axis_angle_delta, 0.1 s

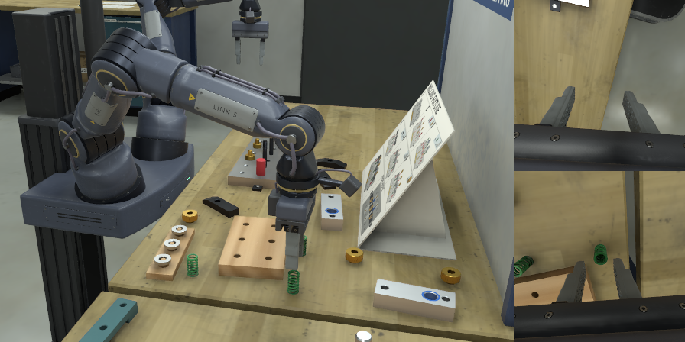R 559 -421 71, 0 0 -100, 0 -100 0, 35. L 241 458 224, -1 0 -100, -99 -15 1, 61. Base. Camera 695 -1230 559, -23 90 -38, 97 25 1

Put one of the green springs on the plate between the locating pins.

right position: 0.0 0.0 -1.9; rotation: -0.77 0.61 -0.16 0.1
left rotation: -1.00 -0.02 0.03 0.1
